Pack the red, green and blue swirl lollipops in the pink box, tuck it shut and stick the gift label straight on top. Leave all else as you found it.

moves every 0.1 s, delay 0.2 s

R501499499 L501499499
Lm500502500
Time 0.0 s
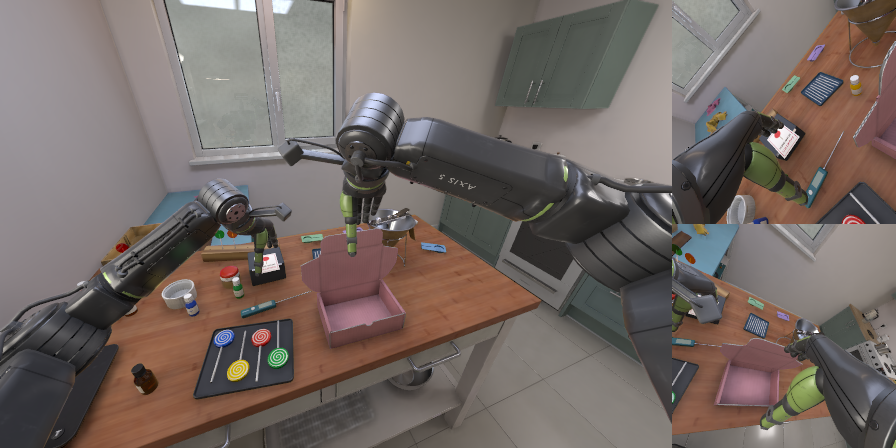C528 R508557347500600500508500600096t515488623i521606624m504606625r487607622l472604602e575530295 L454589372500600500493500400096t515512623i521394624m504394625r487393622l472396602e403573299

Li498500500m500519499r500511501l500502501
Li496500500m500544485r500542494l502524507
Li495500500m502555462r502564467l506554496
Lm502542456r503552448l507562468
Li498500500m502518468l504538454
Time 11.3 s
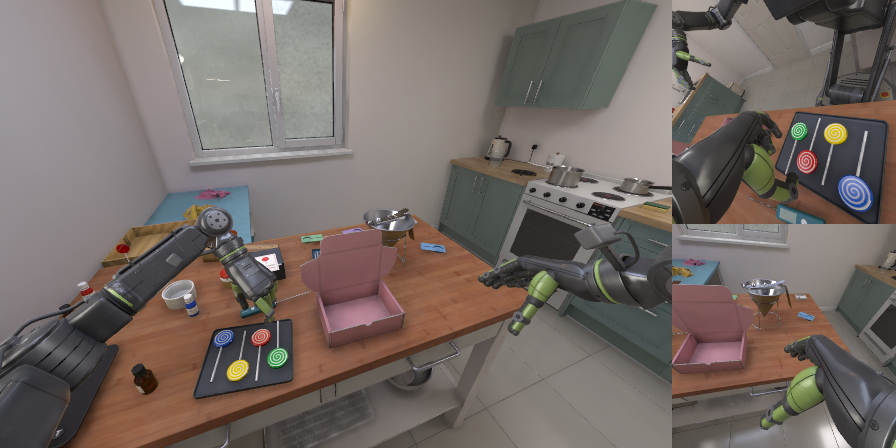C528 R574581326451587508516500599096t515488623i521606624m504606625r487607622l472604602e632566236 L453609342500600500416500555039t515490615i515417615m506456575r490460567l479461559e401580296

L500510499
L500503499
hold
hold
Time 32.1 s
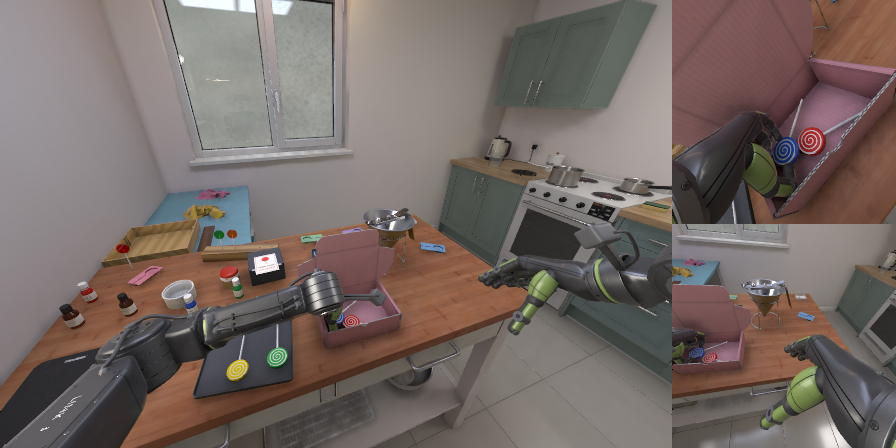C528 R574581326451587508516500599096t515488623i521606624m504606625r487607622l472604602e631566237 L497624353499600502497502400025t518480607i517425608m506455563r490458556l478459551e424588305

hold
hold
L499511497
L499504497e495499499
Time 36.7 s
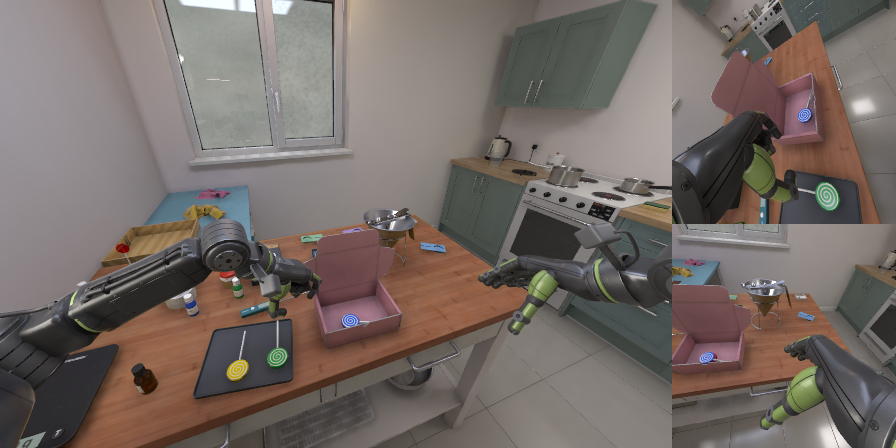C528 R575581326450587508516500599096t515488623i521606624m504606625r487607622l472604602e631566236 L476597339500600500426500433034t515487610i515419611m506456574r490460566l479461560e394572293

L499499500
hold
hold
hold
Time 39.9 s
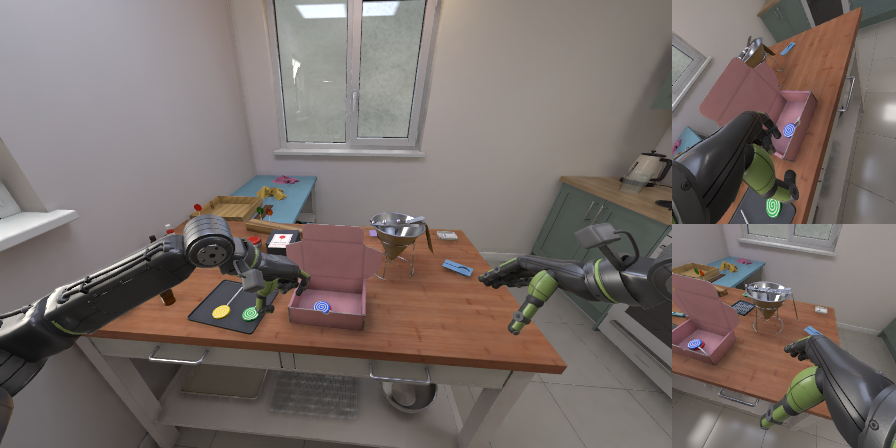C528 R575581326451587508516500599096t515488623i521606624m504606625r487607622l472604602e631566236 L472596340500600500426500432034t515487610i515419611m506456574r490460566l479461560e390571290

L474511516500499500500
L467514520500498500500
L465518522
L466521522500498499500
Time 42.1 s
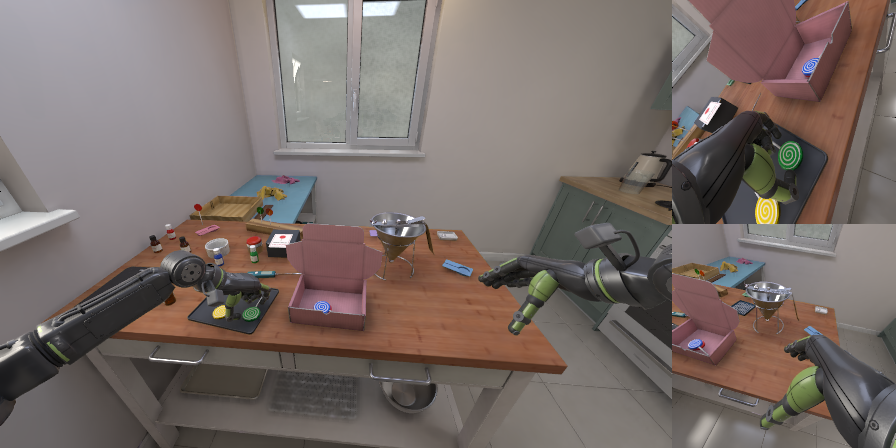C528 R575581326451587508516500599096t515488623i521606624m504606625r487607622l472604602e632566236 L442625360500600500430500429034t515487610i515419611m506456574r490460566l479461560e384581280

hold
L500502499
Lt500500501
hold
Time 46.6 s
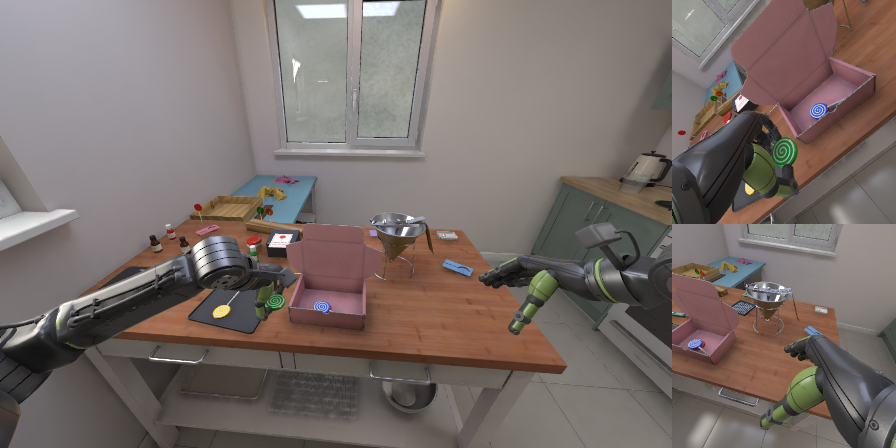C528 R575580326451587508516500599096t515488623i521606624m504606625r487607622l472604602e632566237 L465602343500600500481500402025t516480606i516426607m506455563r490457556l478459551e391574290

L536499513499481500500
L536501521499481500500
L537504527500481500500
L537505530501481500500
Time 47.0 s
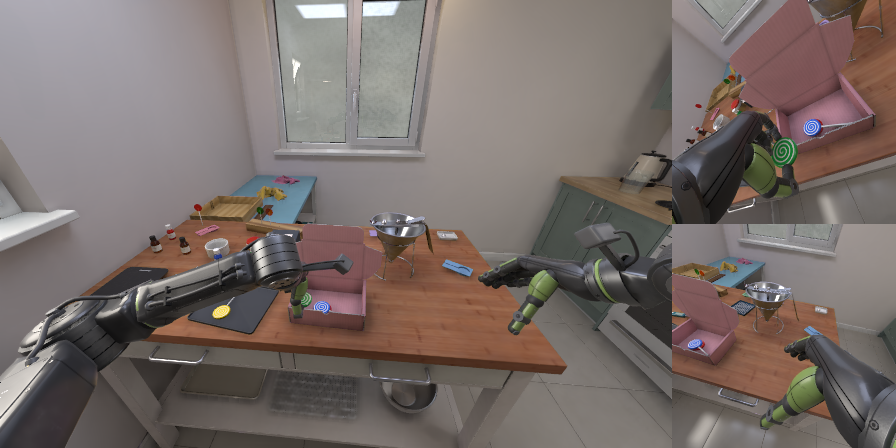C528 R575581326451587508516500599096t515488623i521606624m504606625r487607622l472604602e631566236 L481601346500600500510500401025t516480606i516426607m506455563r490457556l478459551e409574303

L536509532501481500500e555495513
L533515531500482500500e552488509
L524526525500486500500e542496504
L514535516501490500500e529510499
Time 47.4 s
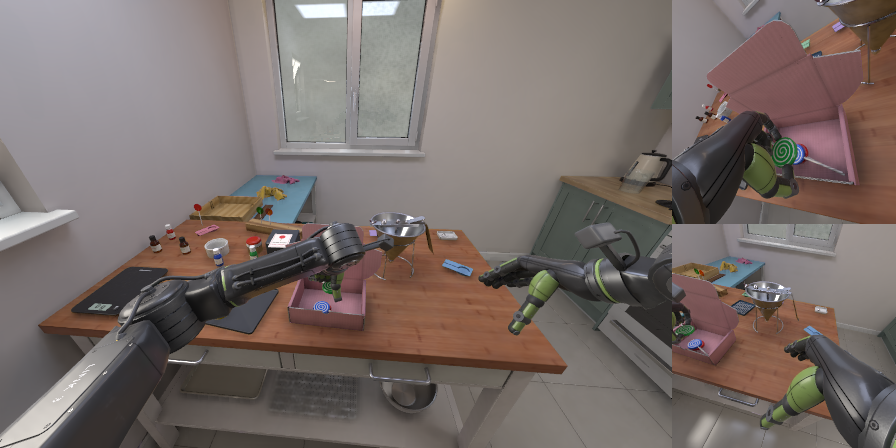C528 R574581326451587508516500599096t515488623i521606624m504606625r487607622l472604602e631566236 L497604359499600499539500408025t516480606i516426607m506455563r490457556l478459551e433573311

L505543507501494499500e514520496
L500543502e504521495
L498533500
L499521499
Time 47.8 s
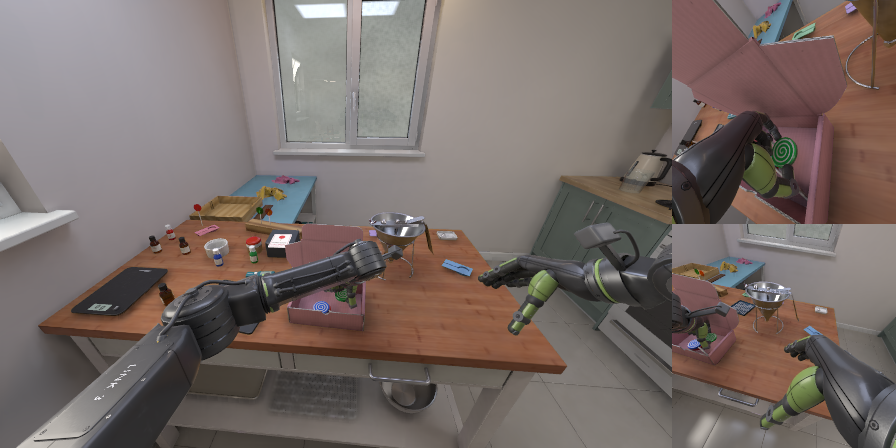C528 R574581326451587508516500599096t515488623i521606624m504606625r487607622l472604602e631566236 L503621366499600500551500414025t516480606i516426607m506455563r490457556l478459551e446575311

L499509499
L499502499
L499499499
hold
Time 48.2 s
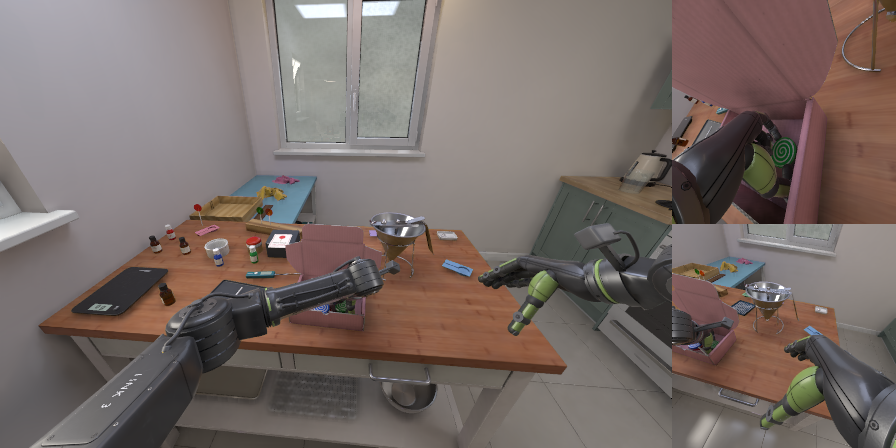C528 R574581326451587508516500599096t515488623i521606624m504606625r487607622l472604602e631566236 L503629366500600500551500414025t516480606i516426607m506455563r490457556l478459551e447581309

Lt501493498i501507498
Lt500498500i500503500
L499498499t500501500i500499500
L499497499t499503501i499497500
L499495499t499505503i499495502
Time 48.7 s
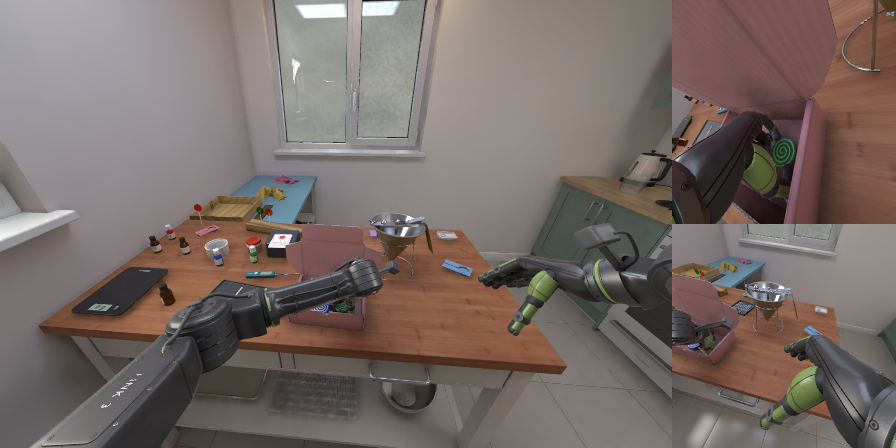C528 R574581326451587508516500599096t515488623i521606624m504606625r487607622l472604602e631566236 L503629366500600500550500414026t516481607i516425608m506455563r490457556l478459551e447581309

L499492499t498506504i499494505m500501505r500502504l500500503
L499489500t499504503i499496504m500501506r500501504l500501503
L499481500m500500506r500502507l501502506
L499473499i500501500m500500506r500500504l500501504
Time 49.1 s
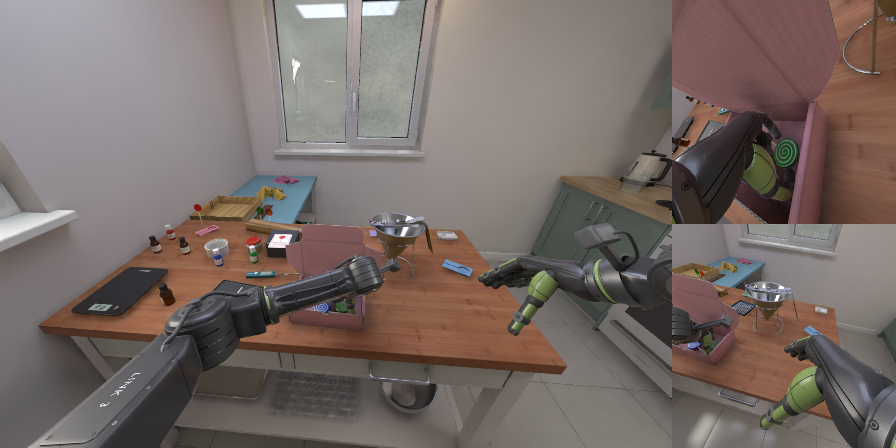C528 R574581326450587508516500599096t515488623i521606624m504606625r487607622l472604602e631566236 L503627366500600500550500414034t515487610i515419611m506456565r490458558l478459552e446580310

L499469499m500500505r500500504l500500503
L499467497m500501504r500500502l500500502
L498463489r500500502e496479504
L497460483m500500501e491471504
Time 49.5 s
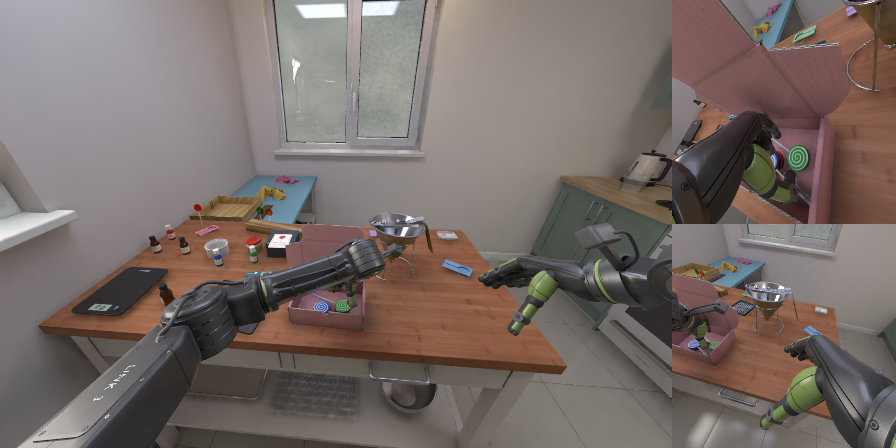C528 R574581326450587508516500599096t515488623i521606624m504606625r487607622l472604602e631566236 L503615366500600500550500414035t515488611i515419612m506456573r490459563l478460557e446576311

L497473487r500501501l501500501e495477503
L498490495r500501501e499491501
hold
Lr500500501l500500501
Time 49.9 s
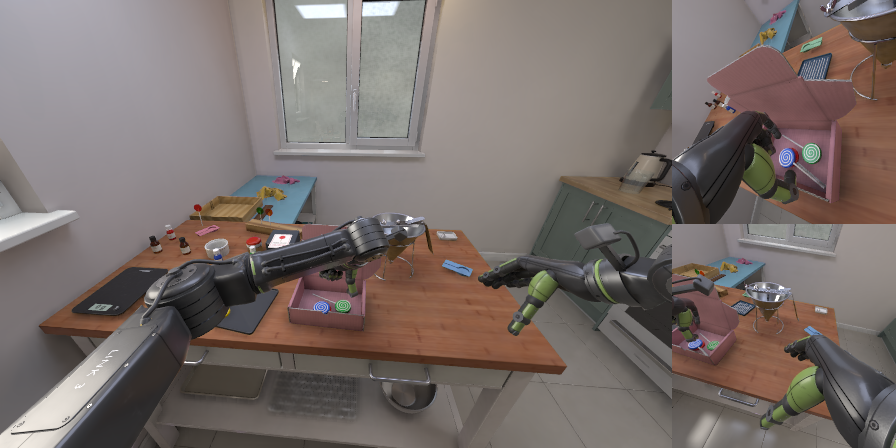C528 R574581326451587508516500599096t515488623i521606624m504606625r487607622l472604602e631566236 L502603361500600500550500414035t515488611i515419612m506456574r490459565l479461559e444566312

hold
Lt501502503i500497504
Lt502508509i499489510
Lt501516513i500481512
Lt500520509i501483508
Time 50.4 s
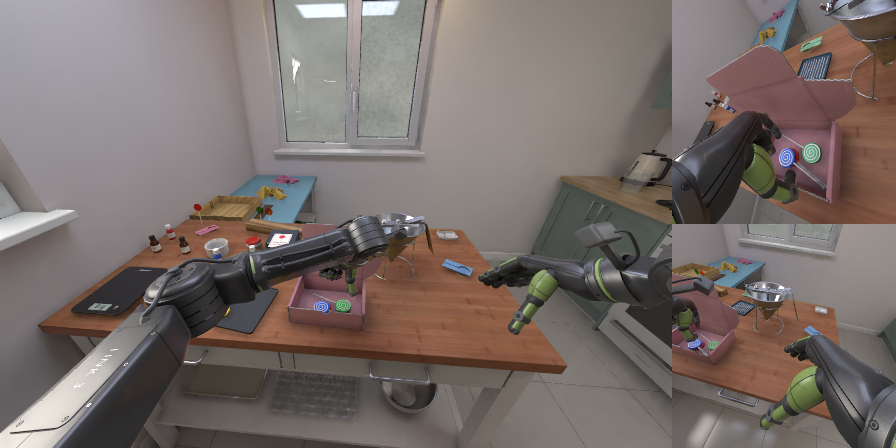C528 R574580326450587508516500599096t515488623i521606624m504606625r487607622l472604602e631566236 L502602361500600500550500414035t515488611i515418613m506456574r490460566l479461560e444565312

Lt499516503i501491503
Lt500508500i501495499
Lt499504499i500497499
hold
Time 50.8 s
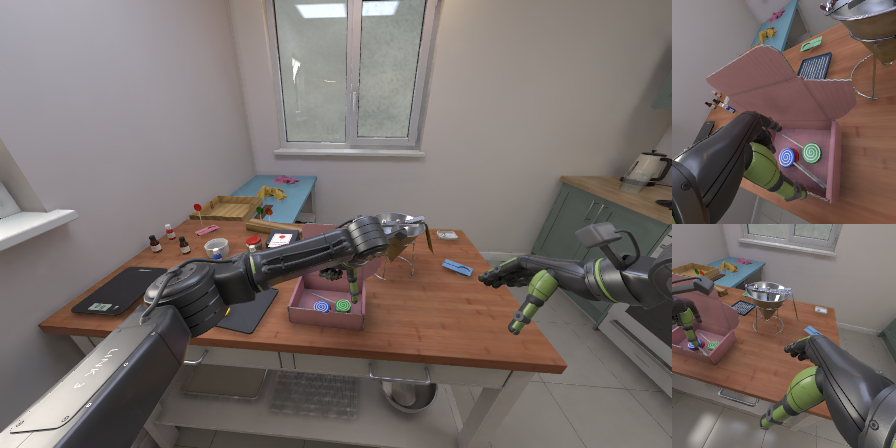C528 R574580326451587508516500599096t515488623i521606624m504606625r487607622l472604602e631566236 L502602361500600500550500414066t516509624i515397625m506456574r490459566l479461560e444565312

hold
hold
Ri499500500m500495500r500499500
Ri497500500m500471496r500482501l500495503
Ri495500500m501446477r501452490l503467506
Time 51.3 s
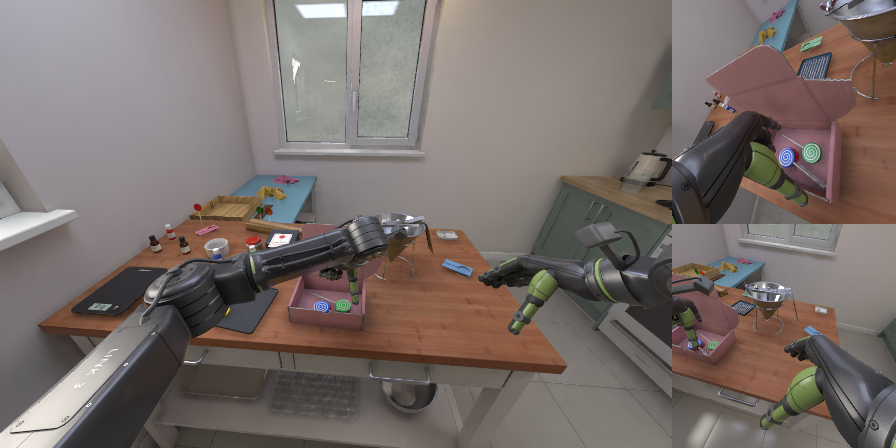C528 R574581326451587508516500599096t515488623i521606624m504606625r487607622l472604602e631566236 L502602361500600500550500414072t515513623i515394624m506456574r490459566l479461560e444565312

Ri495500500m502447460r502437461l507440489
Rm502468455r502455449l507442460
Rl502470454
Rm500499489r501498480l501494469
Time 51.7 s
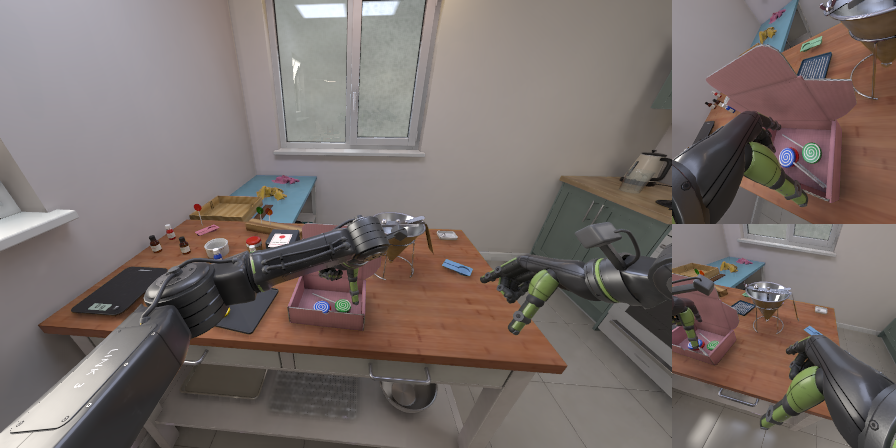C528 R574580326450587508516500599074t515488623i516605624m505549595r489547599l477556602e631566236 L502602361500600500550500414072t515513623i515394624m506456574r490459566l479461560e444565312

Rm500499496l501501491
Rr500500495l501500496
Rr500500498
hold
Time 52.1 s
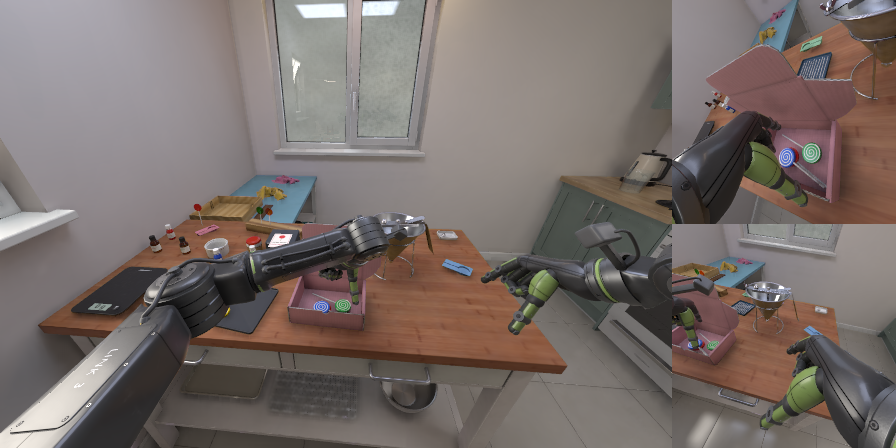C528 R574580326451587508516500599072t515488623i515605624m506544575r490540568l479539562e631566236 L502602361500600500550500414072t515513623i515394624m506456574r490459566l479461560e444565312

hold
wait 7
R489502503t500505502i500490502 L497490495502503499500t500491502i500506502e491493500
R478506507t500512502i500483502 L494480489505506498500t500485502i500512502e480483500
R466510511t500511501i500484501 L490473480507508497500t500485501
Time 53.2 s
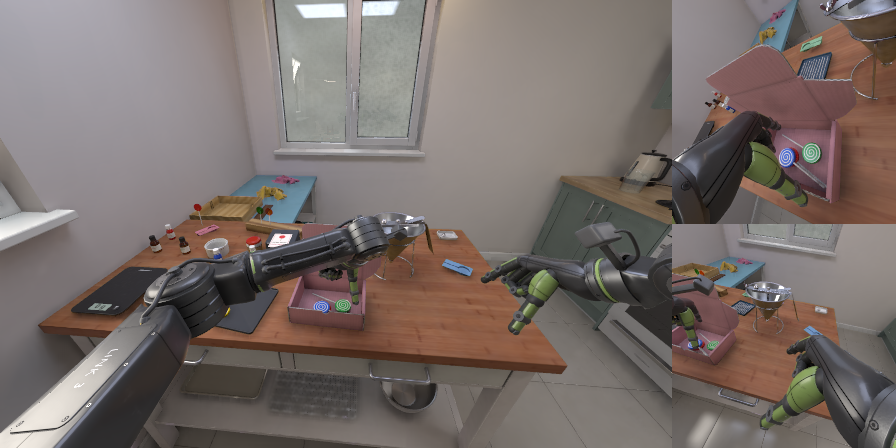C528 R574581326451587508517500599071t515488623i515605624m506543574r490540566l479539560e631566236 L502602361500600500550500413072t515513623i515394624m506456574r490459566l479461560e444565312

R457512514t500512500i500489500 L488470471509511496500i500512500
R454513516500500501500t500509500i500489500 L488468471510513495500i500510499e465477494
R454513516501500503500t500511500i500488500 L490467478510513495500i500510500e469476493
R455514516501500504500t500511500i500494500 L493466491510513495500t500499498i500512500e472484492
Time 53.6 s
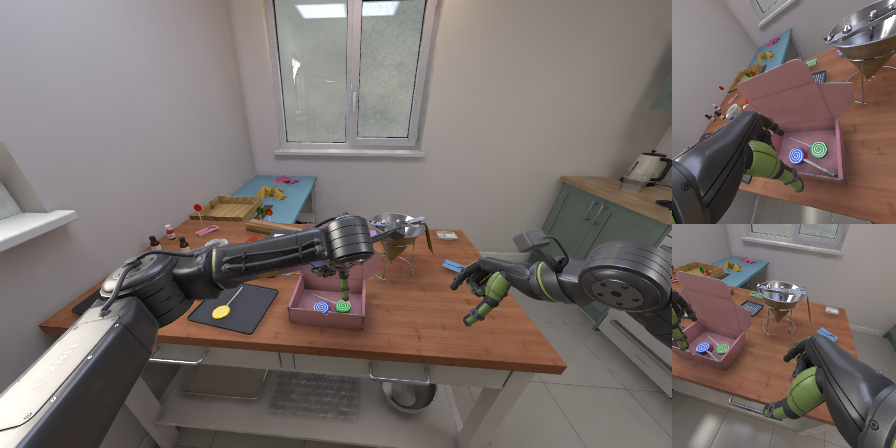C528 R558586332450586508516500599048t515502625i515586625m506543574r490540566l479539560e627574249 L499591352506599512537509408047t515496627i515410626m506456574r490459566l479461560e432560312

R456515516501499505500t500510500i500495500 L495467506510513495500t500491499i500505500
R455517516501499506500t500499500 L496468519510513495500t500488500i500505500
R455518515501499506500t500507499i501487498m500500499r500500498l500500499 L496469529511514495500t500489500i500504500e480503493
R456518514502499505500t500503500i500499500m500501500r500501500l500501500 L495471534511513495500t500499500i500506499r500500499e483507494
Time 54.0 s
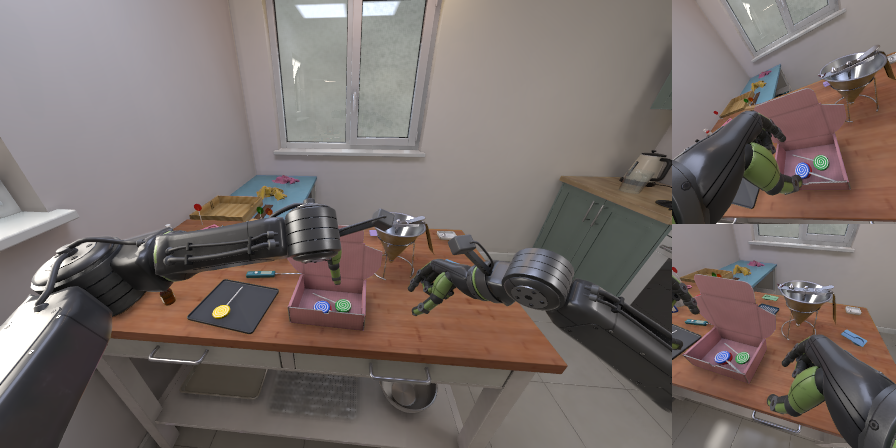C528 R539593340444583508515501599031t515514625i515577626m506543574r490540566l479539560e617583265 L497576351517595525519522404037t515491624i515421625m506456574r490459566l479461560e420552308

R457519514502500505500t500504500l500501500 L494474536511513495500t500499500i500502500r499500500e485506494
R460520512501500505500t500502500r500500501l500500501 L493477536511513494500t500498500i500503500
R466520509501500504500t500501500 L493482535511513494500t501490499i501509499m500500498r500500498l500500498
R478513505501500503500l500499500 L497493532510512495500t500498500i500502500m500501500r501500500l500501500
